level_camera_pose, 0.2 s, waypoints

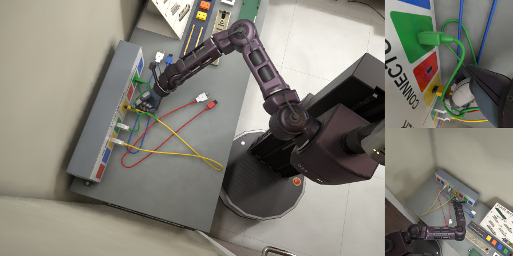R -148 1044 369, -83 4 -55, 5 100 -1, 7, tips 11 26 104, 13 54 105, 5 37 53, -8 35 47, -18 35 43. Base. Camera 1915, 6 96 27, 100 -6 0
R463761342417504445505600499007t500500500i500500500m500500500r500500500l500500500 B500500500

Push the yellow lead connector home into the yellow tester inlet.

R462761342417504445505600499000t505530486i505469485r500501500
